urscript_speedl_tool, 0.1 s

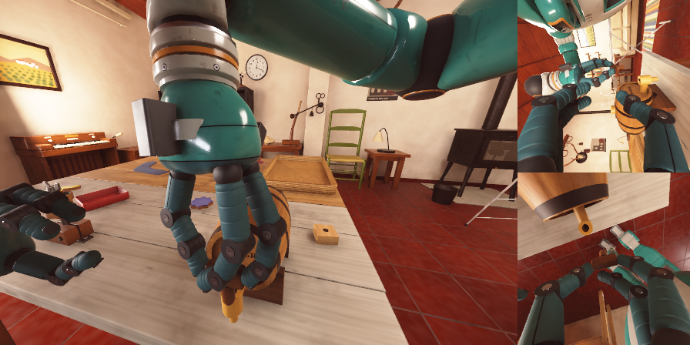R -36 125 120, 5 99 -15, 87 -12 -48, 18, tips 0 -23 145, 12 26 147, -12 -2 143. L -190 119 146, 99 -7 -10, 8 98 16, 36, tips 0 27 146, 12 -26 146, -12 -26 147. Base. Camera 297, 0 30 95, 100 0 0

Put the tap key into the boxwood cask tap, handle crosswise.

speedl(in_tool([0.033, -0.039, 0.068, 0.03, -0.02, -0.17]), a=5) # right
rq_move(249) # right
set_thumb([0.000, 0.000, 0.000]) # right
set_index([0.000, 0.000, 0.000]) # right
set_middle([0.000, 0.000, 0.000]) # right
speedl(in_tool([0.000, 0.000, 0.000, 0.00, 0.00, 0.00]), a=5) # left
rq_move(182) # left
set_thumb([0.000, 0.000, 0.000]) # left
set_index([0.000, 0.000, 0.000]) # left
set_middle([0.000, 0.000, 0.000]) # left
set_base([0.000, 0.000, 0.00])
